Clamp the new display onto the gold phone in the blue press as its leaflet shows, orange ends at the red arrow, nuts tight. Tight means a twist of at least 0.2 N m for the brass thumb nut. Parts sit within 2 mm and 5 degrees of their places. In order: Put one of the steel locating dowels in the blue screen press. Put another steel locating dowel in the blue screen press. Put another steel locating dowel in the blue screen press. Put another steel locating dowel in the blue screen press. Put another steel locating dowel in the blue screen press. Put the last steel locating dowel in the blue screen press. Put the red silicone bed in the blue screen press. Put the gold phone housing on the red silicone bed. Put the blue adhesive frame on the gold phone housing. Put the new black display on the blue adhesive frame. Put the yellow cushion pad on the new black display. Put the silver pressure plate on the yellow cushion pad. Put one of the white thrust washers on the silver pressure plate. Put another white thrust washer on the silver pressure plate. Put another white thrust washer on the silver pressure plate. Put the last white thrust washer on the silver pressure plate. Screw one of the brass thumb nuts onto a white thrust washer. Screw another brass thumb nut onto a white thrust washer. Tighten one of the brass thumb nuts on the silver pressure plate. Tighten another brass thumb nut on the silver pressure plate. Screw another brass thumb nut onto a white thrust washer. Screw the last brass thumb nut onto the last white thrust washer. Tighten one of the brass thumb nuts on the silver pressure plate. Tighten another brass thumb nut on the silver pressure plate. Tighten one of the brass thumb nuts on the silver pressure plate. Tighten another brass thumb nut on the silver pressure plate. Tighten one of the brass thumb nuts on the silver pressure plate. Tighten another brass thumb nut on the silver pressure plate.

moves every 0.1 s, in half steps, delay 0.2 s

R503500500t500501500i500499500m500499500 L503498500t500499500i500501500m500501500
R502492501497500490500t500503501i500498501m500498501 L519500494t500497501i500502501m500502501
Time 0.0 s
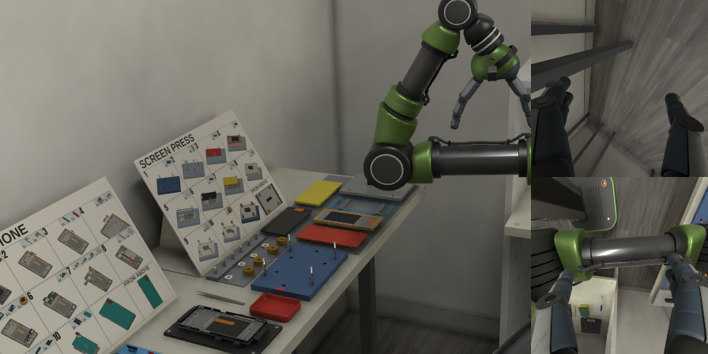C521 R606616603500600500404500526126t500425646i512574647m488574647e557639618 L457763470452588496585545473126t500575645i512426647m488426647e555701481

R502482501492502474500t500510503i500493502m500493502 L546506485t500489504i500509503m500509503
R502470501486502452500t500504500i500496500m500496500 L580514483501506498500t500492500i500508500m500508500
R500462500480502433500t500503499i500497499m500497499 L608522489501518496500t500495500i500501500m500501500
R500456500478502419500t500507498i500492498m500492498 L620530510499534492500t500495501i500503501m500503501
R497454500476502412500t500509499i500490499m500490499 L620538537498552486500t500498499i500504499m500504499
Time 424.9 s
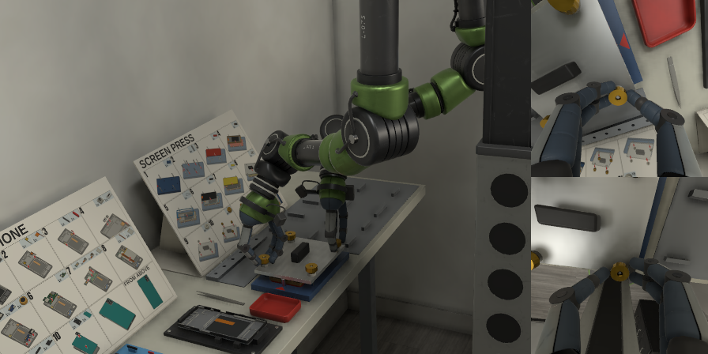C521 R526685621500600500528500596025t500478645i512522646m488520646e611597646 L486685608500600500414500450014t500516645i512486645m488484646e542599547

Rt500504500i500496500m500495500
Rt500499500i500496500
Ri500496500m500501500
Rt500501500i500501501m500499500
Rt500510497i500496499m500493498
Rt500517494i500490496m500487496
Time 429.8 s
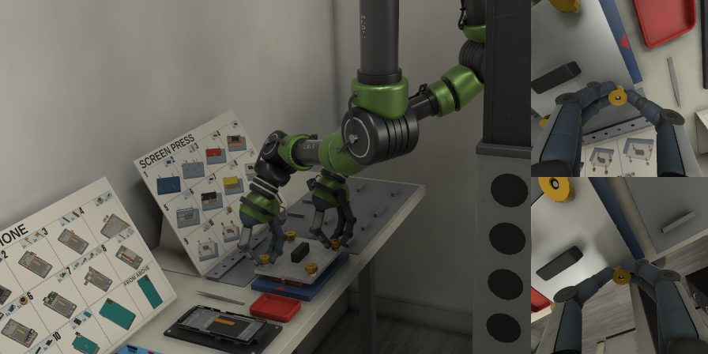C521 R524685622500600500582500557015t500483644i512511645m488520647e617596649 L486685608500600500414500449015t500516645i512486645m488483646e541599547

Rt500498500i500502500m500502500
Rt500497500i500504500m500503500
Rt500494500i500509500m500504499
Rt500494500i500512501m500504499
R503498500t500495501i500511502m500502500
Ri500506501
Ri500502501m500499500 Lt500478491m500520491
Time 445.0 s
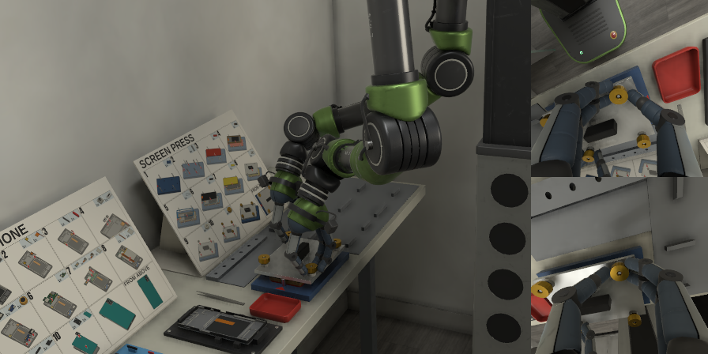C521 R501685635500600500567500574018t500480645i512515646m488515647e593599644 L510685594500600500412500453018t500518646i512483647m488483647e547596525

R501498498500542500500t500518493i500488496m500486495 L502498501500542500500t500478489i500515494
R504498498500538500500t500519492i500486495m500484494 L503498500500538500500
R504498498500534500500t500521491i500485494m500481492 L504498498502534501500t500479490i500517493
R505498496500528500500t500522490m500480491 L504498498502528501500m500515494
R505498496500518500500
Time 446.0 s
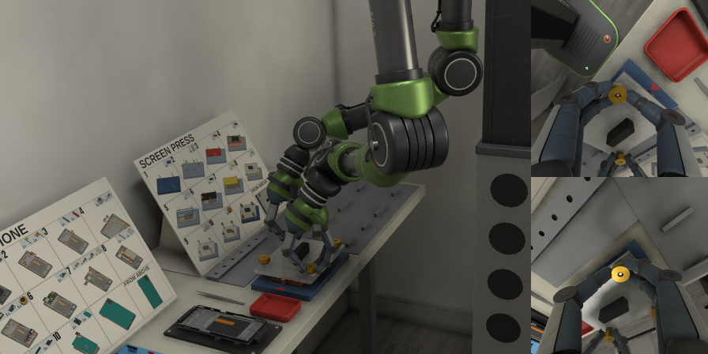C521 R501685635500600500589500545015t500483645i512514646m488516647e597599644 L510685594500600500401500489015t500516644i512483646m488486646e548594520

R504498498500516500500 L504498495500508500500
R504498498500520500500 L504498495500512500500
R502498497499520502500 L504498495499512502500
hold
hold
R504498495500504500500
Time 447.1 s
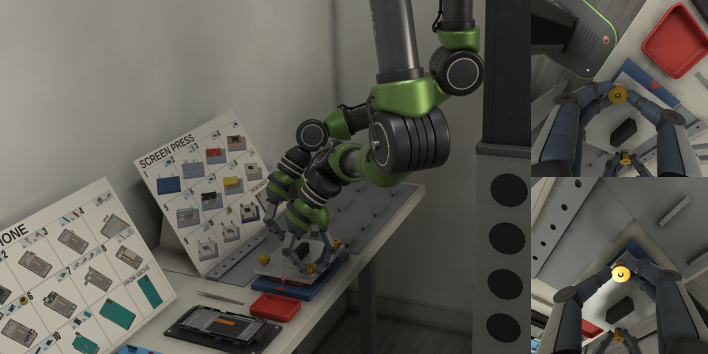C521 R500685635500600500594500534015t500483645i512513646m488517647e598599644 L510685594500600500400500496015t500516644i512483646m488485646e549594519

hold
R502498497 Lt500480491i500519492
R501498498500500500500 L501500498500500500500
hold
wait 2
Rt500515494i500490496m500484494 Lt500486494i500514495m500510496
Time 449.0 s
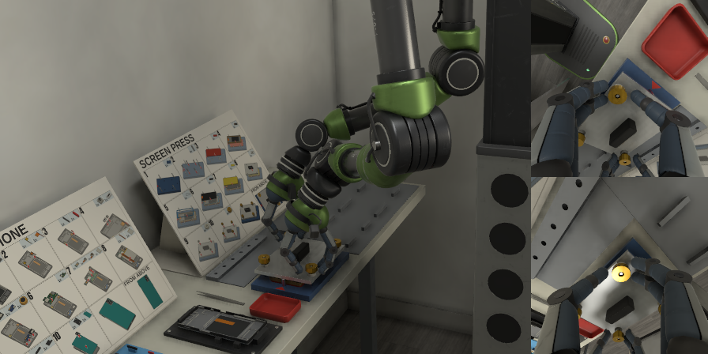C521 R500685635500600500594500534032t500475645i512524647m488524647e598599644 L510685594500600500400500495031t500524646i512476646m488476646e549594519

R527430510i500506500 L506430472500502500500t500506500i500494500m500494500
R548424526t500496500i500504500 L505424446m500496500
R570424540t500491500i500510500m500510500 L504426421t500510500i500490500m500490500
R581430546t500495500i500505500m500505500 L506430409t500504500i500495500m500495500
R572444541t500489500i500511500m500511500 L506446419t500511500i500489500m500489500
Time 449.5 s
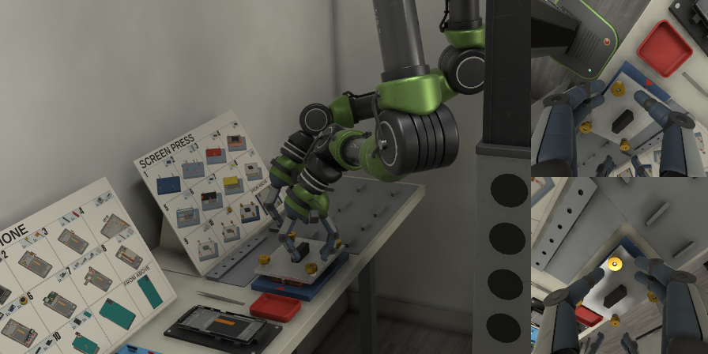C521 R504674637500600500594500533042t500470645i512529647m488529647e605598644 L510675590500600500400500496042t500530645i512471647m488471646e551591513

R553462532t500496500i500504500m500504500 L504460441t500504500i500496500m500496500
R532478521t500493500i500507500m500507500 L502476464t500507500i500493500m500493500
R516488512m500505500 L500488480m500495500
R505494506i500504500 L499494492i500496500
L499498494t500502500
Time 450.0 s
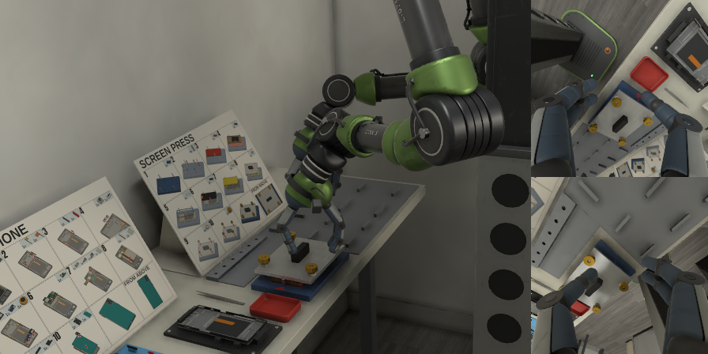C521 R518663644500600500594500533062t500460645i512539647m488539647e619596642 L511663575500600501400500496062t500540646i512461647m488461647e562583500

hold
hold
hold
hold
hold
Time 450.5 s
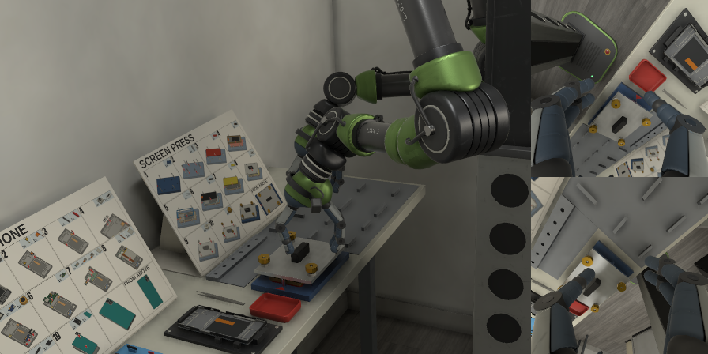C521 R518663645500600500594500533069t500456645i512543647m488543647e620595641 L511663574500600500400500496069t500544646i512458647m488457647e563582500

L500500503
R499500502
hold
hold
hold
hold
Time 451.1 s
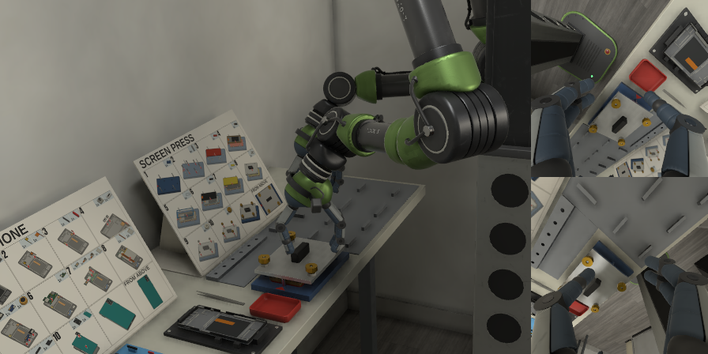C521 R518663645500600500594500533069t500456645i512543647m488543647e620595641 L511663574500600500400500496069t500544646i512458647m488457647e563583500

hold
hold
hold
hold
hold
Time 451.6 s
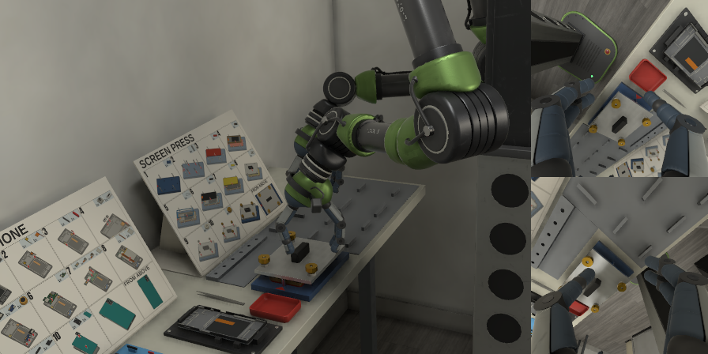C521 R518663645500600500594500533069t500456645i512543647m488543647e620595641 L511663574500600500400500496069t500544646i512458647m488457647e563583500

hold
hold
hold
hold
hold
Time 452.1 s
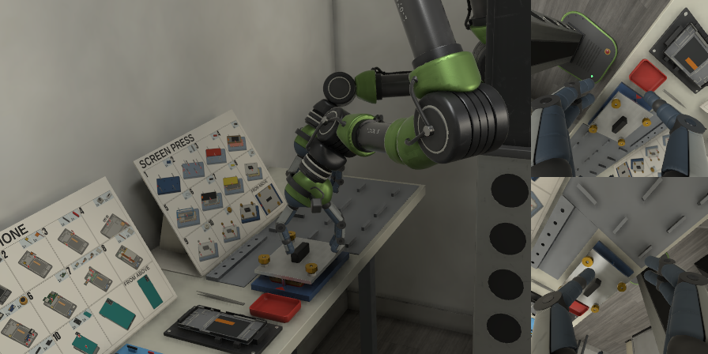C521 R518663645500600500594500533069t500456645i512543647m488543647e620595641 L511663574500600500400500496069t500544646i512458647m488457647e563583500

done
